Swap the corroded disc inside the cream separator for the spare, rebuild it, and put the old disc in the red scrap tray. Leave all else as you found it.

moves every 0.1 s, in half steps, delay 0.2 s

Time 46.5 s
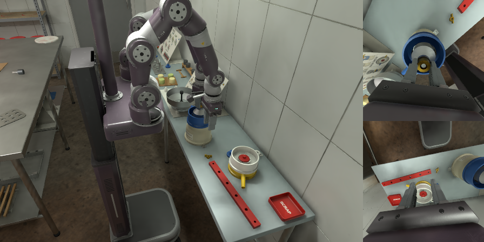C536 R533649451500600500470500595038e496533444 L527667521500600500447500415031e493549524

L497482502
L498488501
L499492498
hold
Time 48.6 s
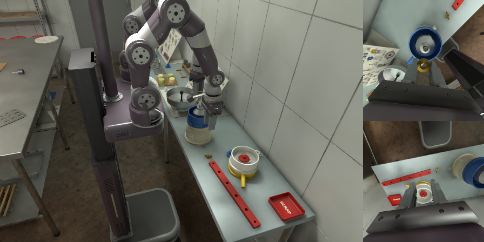C536 R533649451500600500470500595038e495534444 L522652526500600500428500431031e480540528

R495500535500500500508 L464568537502534499500
R494502557 L460574539502534499500
R492502574500500500510 L460574539502536499500
R489502589 L460574539500536500500
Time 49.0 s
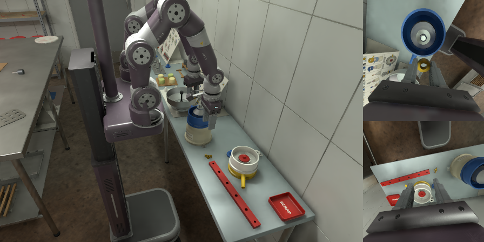C536 R533650455500600500470500595050e495534446 L516663532500600500414500449031e484544531

R488502599500500500510 L459574537500536500500
R489502601 L461576536502536499500
R489502601502500499509 L462576538502534499500
R489502601 L462574538500534500500
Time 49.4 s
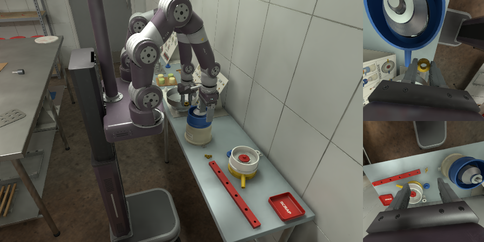C536 R531650476500600499470501595070e496537457 L507682542499600500402499478031e494558540

R488502602503500501508 L463572535500536500500e514570548
R489502604 L469568530502534499500e520568542
R489504601e504512530 L475564521502528499500e517566534
R490510591e506526554 L486554512502518499500
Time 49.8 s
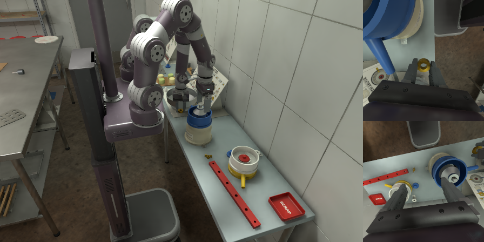C536 R529651498500600498470502595087e497541469 L499699549499600499400499505031e499573550

R492518578 L491544505502510499500
R494530554 L496530500
R496538530 L497518499
R498530513 L499508498
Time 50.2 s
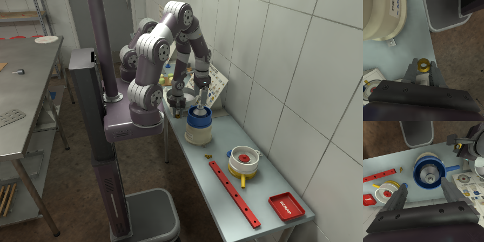C536 R528654516500600499470501595087e498546478 L496709552500600500401500516031e501582553

R499518503
R498510497
R498504497 L498498497
hold
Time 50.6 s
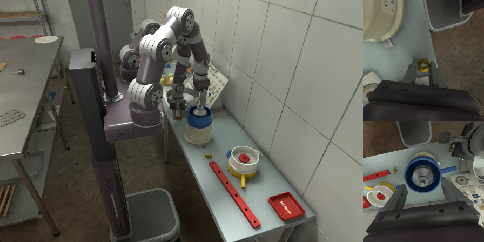C536 R527660520500600499470501595087e500551483 L496712552500600500401500517031e502585554

hold
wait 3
R499500494 L500498496
hold
L501498497
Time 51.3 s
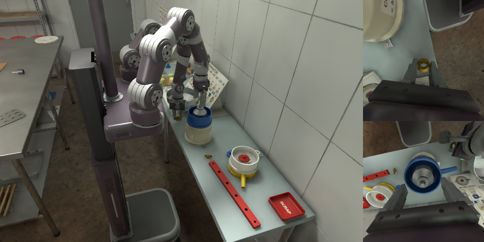C536 R527661520500600500470500595087e500551483 L496712552500600500401500517031e502586553

hold
hold
R506510499 L497508499
R512526497 L497518499
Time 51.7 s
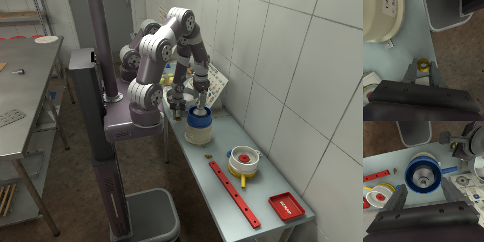C536 R527661520500600500470500595087e500551483 L497712552500600500401500517031e502586553

R511544498 L497528499
R504556500 L500532500
R499556498 L499526498
R498548497 L499518498
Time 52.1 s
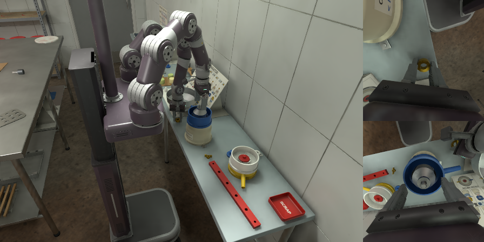C536 R529669520500600499470501595087e504557487 L496717552500600500401500517031e503592554

R498536497 L498510497
R499526498
hold
R499502498
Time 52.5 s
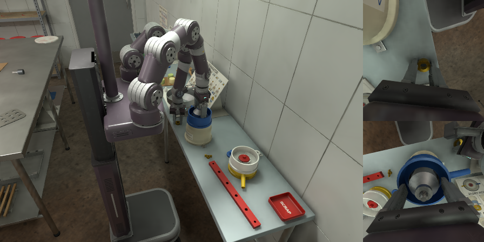C536 R530679520500600499470501595087e506563490 L496721552500600500401500517031e503594554

hold
R498498497502500499476 L497502499500500500517
hold
R499498498500500500500
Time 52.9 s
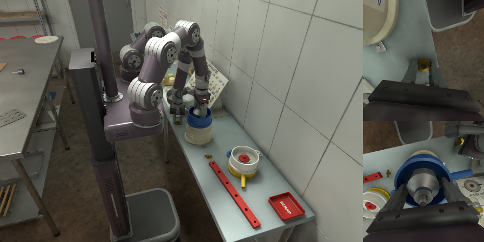C536 R530680520500600500470500595087e506564490 L496721552500600500401500517031e503594554

L501502497
hold
hold
R499480498
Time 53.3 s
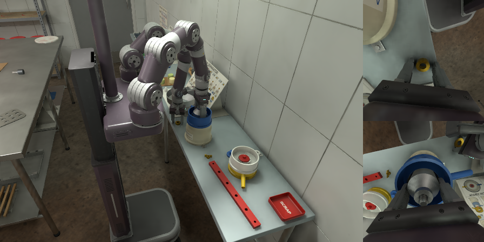C536 R529680520500600500470500595073e506564490 L496721552500600500401500517048e503594554

R499460498 L501498497
R499438498 L501484497
R498422497 L501462497
R498412497 L500436496
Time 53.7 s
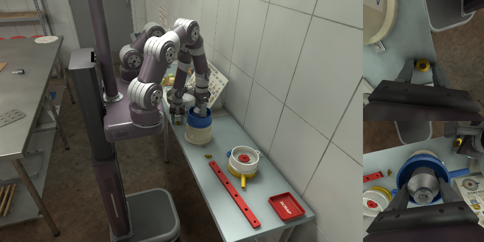C536 R529676520500600500470500595073e505561488 L496721552500600500401500517048e503594554

R498410497 L500418496
R498410497 L505408493500506500500
R500414496 L509402488500514500500
R509428488 L515402482500524500500
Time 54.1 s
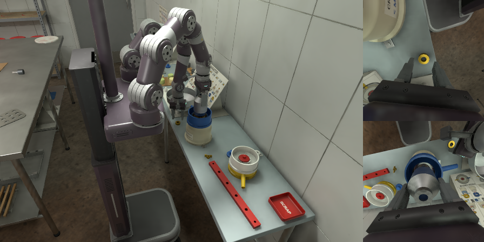C536 R530656520500600500470500595073e499547480 L497706552500600500401500517048e499577552

R517448478e494486482 L517406478500532500500e473410465
R527482466e509494479 L523410473499536503500e477416465
R537514456e508502491 L528412468499538503497e472424460
R546540448 L533414465500538500500e463432457
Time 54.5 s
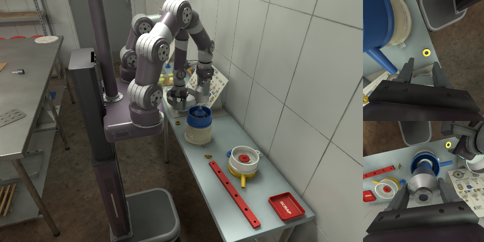C536 R531643517500600500470500595073e497542475 L500688549501600500405501533048e494561546

R551558440 L536418458500536500500e456440456
R551568440 L540420454498536501500
R546574443 L544422449498538501500
R543580450 L546424448500538500500
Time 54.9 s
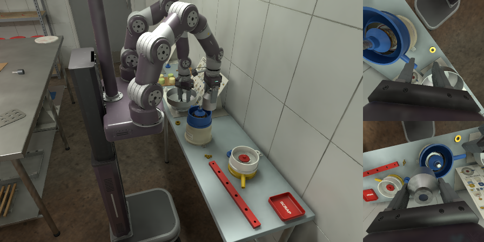C536 R543652505499600500470500595073e507548472 L508668540500600500420500560045e484543535

R538586457 L546428448500538500500
R528590468 L544442452498538501500
R520592475 L541458455498536501500
R513592483 L534480464500536500500
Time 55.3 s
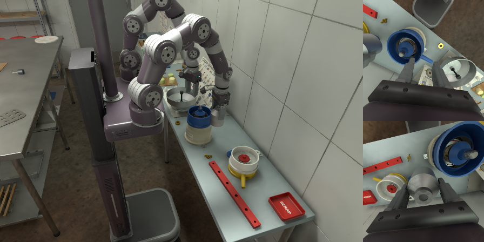C536 R552671495499600500470500595073e518559472 L518652530501600501440500580045e478537528

R506590490 L525500472500534500500
R501578495 L516512479498528501500
R499562498e524550514 L508516486498520501500e514510496
R497542502 L505518493499512498500e514514496
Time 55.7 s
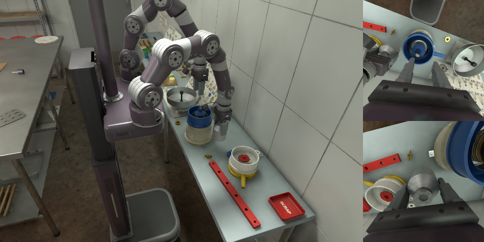C536 R554689492499600500470500595073e525571474 L525649523500600501460499592045e481538526

R497524502 L503520494e517514497
R497510499 L501530495500502500500e524520498
R499504498 L501540495e529524497
L501534497e524522498
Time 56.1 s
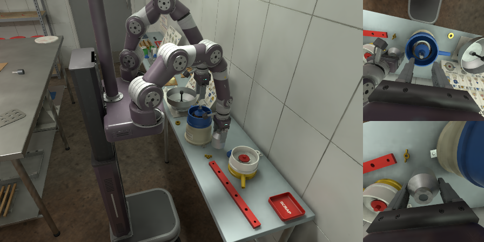C536 R554699491500600500470500595073e528579476 L527654521500600500470500595045e486542524

R498498501 L499520498e515514498
L497510499e506506499
L497504499e505504501
Le503502501
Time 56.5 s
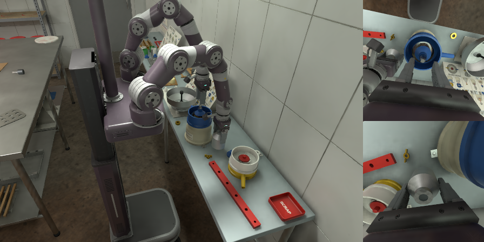C536 R555700491500600500470500595073e528579476 L527661521499600500470500595045e489545524

hold
hold
hold
hold
R498498501 L497500502
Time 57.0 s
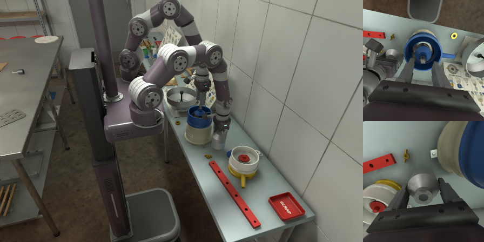C536 R555700491500600500470500595073e528579476 L527661521500600500470500595045e489546524

hold
L496498500
hold
hold
R496510500 L499514498
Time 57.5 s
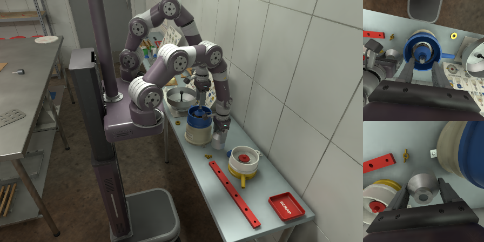C536 R555700492500600500470500595073e528579476 L527661521500600500470500595045e489545524

R496522500 L501532497
R497528499 L501542497
R499526498 L499546498
R497522499 L499538498
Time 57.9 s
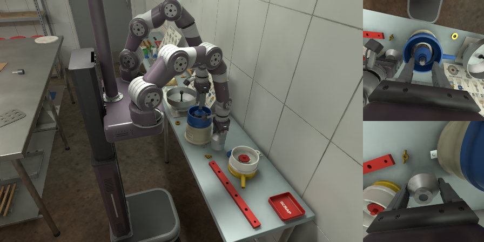C536 R554703492500600500470500595073e529582477 L527665521500600500470500595045e492548524

R497516499 L497528499
R497508499 L496514500
hold
hold
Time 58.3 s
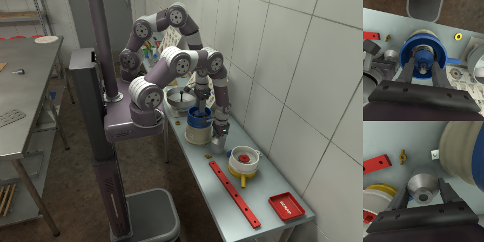C536 R554708492500600500470500595073e530587477 L527674520499600500470500595045e497554523

R497498499500500500514 L499498498500500500471
hold
hold
hold
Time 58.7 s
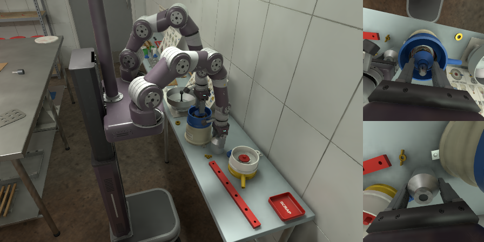C536 R554709492500600500470500595087e530587477 L527674520499600500470500595024e497554523

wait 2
L498480501500500500490
L498460501
L497438499
R498494501 L496424500
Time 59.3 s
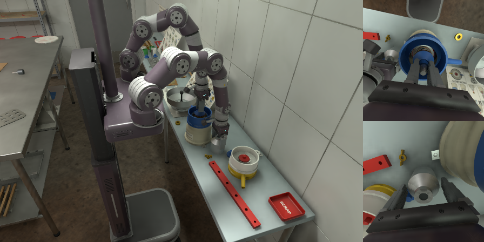C536 R554709492500600500470500595087e530587477 L527672520499600500470500595024e496553523

R498480501 L496418505
R498460501 L495426515500500500500
R500436500 L491450533
R497418499 L484476553
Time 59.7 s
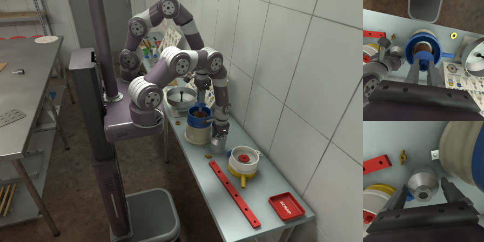C536 R554706492500600500470500595087e529583477 L527655521500600500470500595023e484541525

R493404504 L480500577
R488396511500500500497 L477516592
R479398524 L475524600
R466404533498500501493 L471526602
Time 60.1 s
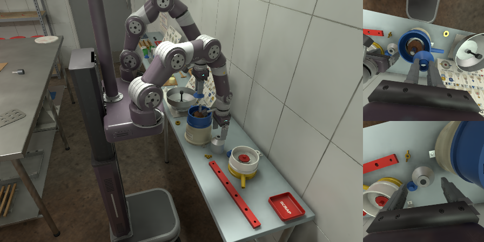C536 R553687492501600500470500595087e523566474 L524652534500600499470501595023e482540533

R457414546 L472526604
R449424555499500503494 L472524604
R441436562 L472524604
R437446567 L473526601
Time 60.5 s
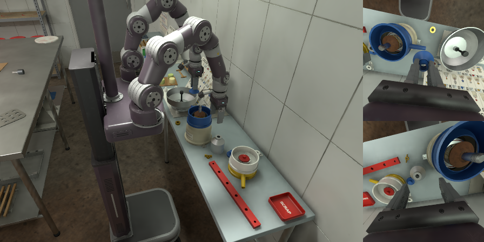C536 R546667501501600500470500595071e511553475 L518658556500600498470502595023e482543545

R441456562 L473526601
R450470554 L471524602
R463496540 L473524601
R475518524501500502497 L473524601
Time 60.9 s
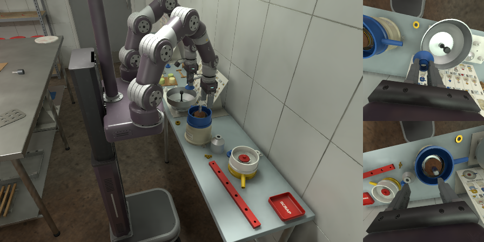C536 R534657515501600500470501596071e501548479 L513663579500600498470502595023e482548559

R485524511500500500497 L473524601
R495520503 L475524600504500500500
R497510499 L473524601
R498504497 L472524599
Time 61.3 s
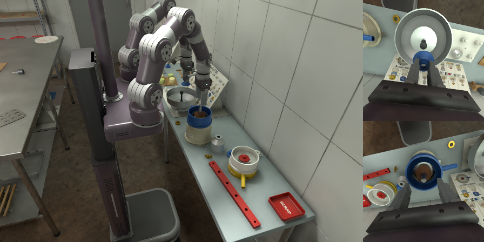C536 R530660520500600499470501595068e501551482 L508668598500600498470502595023e481553570

L472526599503500501500
L473532597
L477544592
L478558582
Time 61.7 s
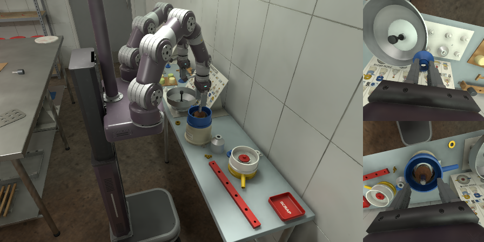C536 R529661520500600499470501595068e501552483 L502675623500600499470501595023e477567586

L482572564
L487578545
L492574526
L497562511
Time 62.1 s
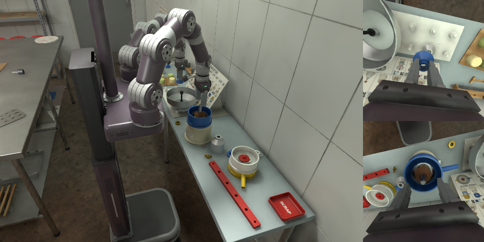C536 R529661520500600499470501595068e501552483 L498688639500600499470501595023e475584596

L499542503
L499524498
L498512497
L499504498
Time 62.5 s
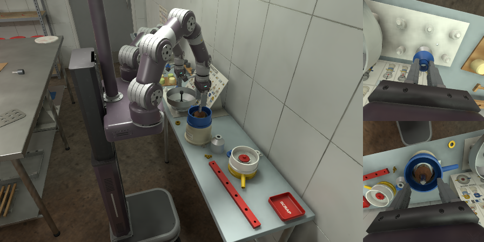C536 R529661520500600499470501595068e501552483 L497700642500600499470500595023e476593598

L499500498
hold
hold
hold
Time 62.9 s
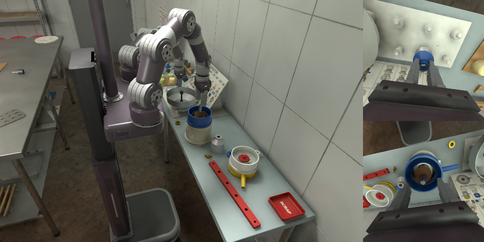C536 R529661520500600499470501595068e501552483 L497702642500600500470500595023e476595598

hold
R500498496 L500498496
L500496496
L500496496
R498498497
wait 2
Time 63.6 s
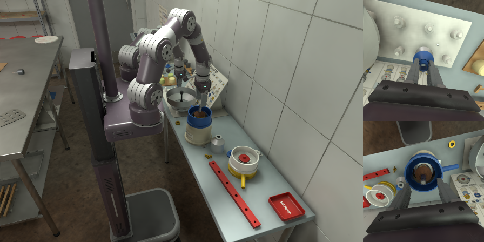C536 R530661520500600499470501595068e501552483 L497701642500600500470500595023e476594598

R498514497 L496504498
R497530495 L495514499
R497546495 L496520498
R498556497 L499522498
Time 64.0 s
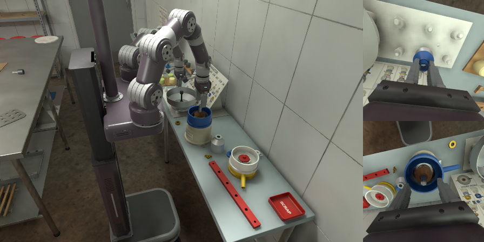C536 R529665519500600499470501595068e502554484 L497703642500600500470500595023e476596598

R498556497 L498520497
R498548497 L499516498
R498536497
R498526497
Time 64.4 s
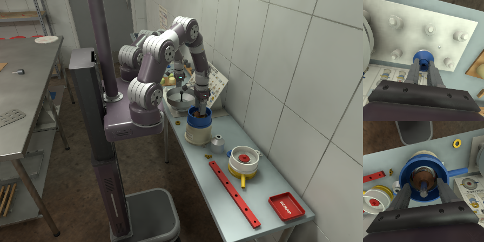C536 R529675520500600499470501595068e505560487 L497708642500600500470500595023e476599598

R499512498
R499502498 L498498497
hold
R498498497502500499484 L499498498500500500540
